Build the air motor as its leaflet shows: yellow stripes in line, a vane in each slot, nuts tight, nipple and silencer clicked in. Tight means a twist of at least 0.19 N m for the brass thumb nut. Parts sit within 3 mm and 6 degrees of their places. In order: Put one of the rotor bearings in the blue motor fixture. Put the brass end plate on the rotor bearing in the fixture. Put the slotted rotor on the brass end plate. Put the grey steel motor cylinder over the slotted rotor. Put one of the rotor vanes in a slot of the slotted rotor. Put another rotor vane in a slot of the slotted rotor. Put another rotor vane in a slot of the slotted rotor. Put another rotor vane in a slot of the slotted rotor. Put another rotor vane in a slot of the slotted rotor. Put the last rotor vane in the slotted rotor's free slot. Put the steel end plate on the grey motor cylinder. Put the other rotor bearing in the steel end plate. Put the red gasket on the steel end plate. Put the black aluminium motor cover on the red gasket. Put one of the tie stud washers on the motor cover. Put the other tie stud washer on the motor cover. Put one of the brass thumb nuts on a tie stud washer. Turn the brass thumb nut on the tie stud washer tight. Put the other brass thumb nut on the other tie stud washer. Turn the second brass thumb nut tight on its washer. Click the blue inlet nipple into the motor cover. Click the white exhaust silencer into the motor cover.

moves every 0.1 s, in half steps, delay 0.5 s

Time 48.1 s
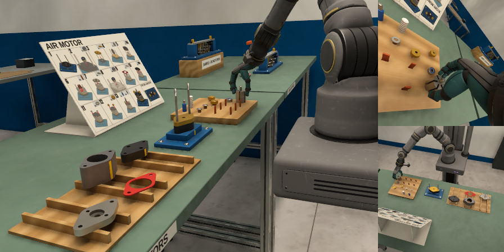C517 R542562553500600500442500581046t513510604i518568605m503569605e576470472

Rt501512497i500493498m500499499
Rt502519495i500488497m500496498
hold
Rt502519494i499486496m500492498
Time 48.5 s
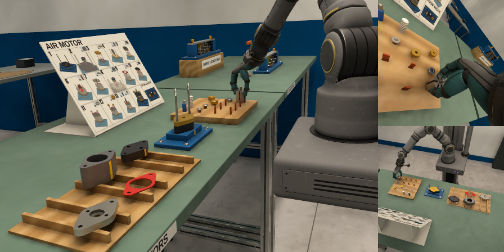C517 R542562553500600500442500581030t513518605i518560606m503560605e576470471

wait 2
R500470500t501519495
R496442495
R481412472500494500500t501513497i500490498m501496499
R462400443500486500500
